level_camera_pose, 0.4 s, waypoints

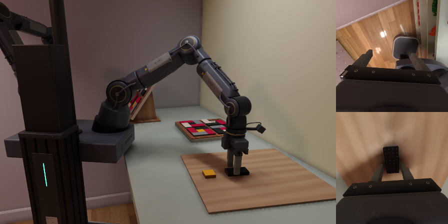R 232 404 776, 0 100 0, 13 0 -99, 48. L -646 122 1353, 0 100 0, 99 0 -13, 110. Base. Camera 436, 0 25 97, 100 1 0
R558601444500600500513500401048 L339531588500600500599500487110 B500500500

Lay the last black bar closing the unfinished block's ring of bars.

R558602444501600500513500401033 L338531588
